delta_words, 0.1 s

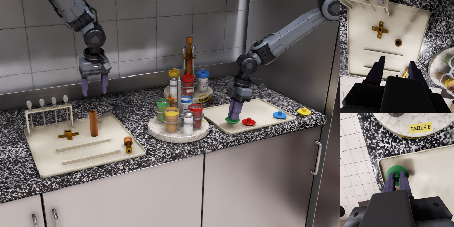R 252 627 1445, -19 98 -9, -44 0 90, 15. L -264 481 1326, -9 98 19, 90 0 44, 59. Base. Camera 1522, 0 39 92, 100 -1 0

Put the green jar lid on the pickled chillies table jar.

R left 8 up 49 away 2 tipaway 0 close 6 L right 0
